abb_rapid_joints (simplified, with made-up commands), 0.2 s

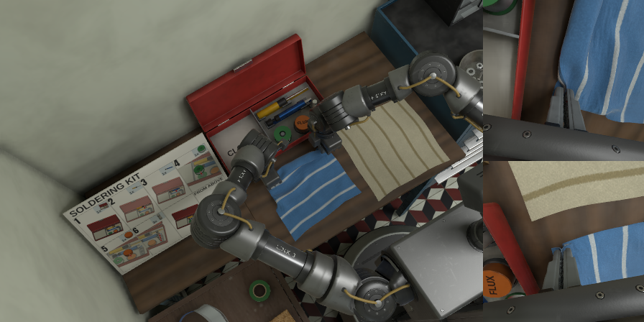R joints 109 -15 -118 76 -57 29 95, 499 98 18, -7 7 -100, -100 -1 6, 3. L joints 113 38 -124 108 -64 17 68, 497 286 20, -7 -7 -100, -100 -1 7, 4. Torso joints 655. Base. Camera 76 415 1428, 35 -6 -94, -49 -86 -13
T_ROB_R: MoveAbsJ [108.8,-15.3,-118.0,75.6,-57.0,28.9,94.6], v10, fine, tool0;
T_ROB_R: g_MoveTo 2.7;
T_ROB_L: MoveAbsJ [113.3,38.0,-124.0,107.7,-64.1,16.8,67.9], v10, fine, tool0;
T_ROB_L: g_MoveTo 3.7;
Set_torso [654.6];
Set_base [0.0,0.0,0.0];

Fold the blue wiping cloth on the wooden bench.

T_ROB_R: MoveAbsJ [108.6,-15.3,-118.2,75.5,-56.8,28.2,94.6], v20, fine, tool0;
T_ROB_R: g_MoveTo 5.0;
T_ROB_L: MoveAbsJ [113.1,38.2,-124.1,107.7,-63.8,16.0,67.9], v20, fine, tool0;
T_ROB_L: g_MoveTo 5.5;
